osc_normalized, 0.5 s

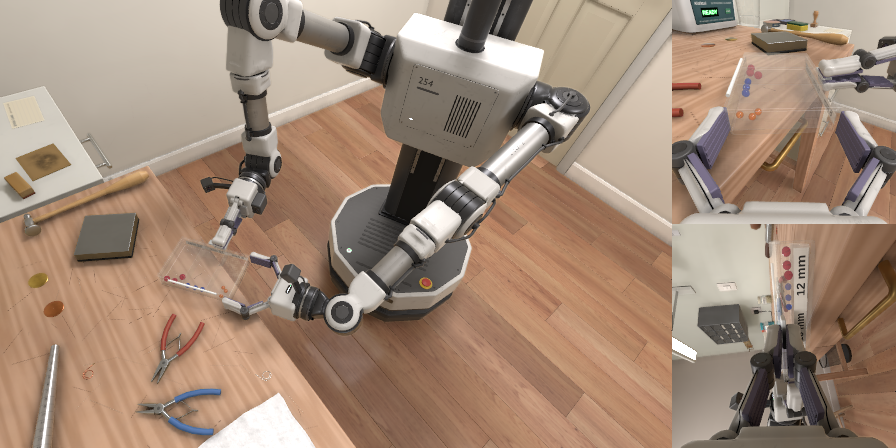R 659 -302 30, 98 13 -14, -14 -2 -99, 3. L 710 -231 14, 8 -99 -7, -100 -8 0, 96. Camera 1018 47 694, -60 -19 -78, -41 91 10

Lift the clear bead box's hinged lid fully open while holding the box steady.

[-0.029, 0.074, -0.001, -0.006, -0.004, -0.139, 1.00, 0.000, 0.000, 0.000, 0.000, 0.000, 0.000, -1.00]
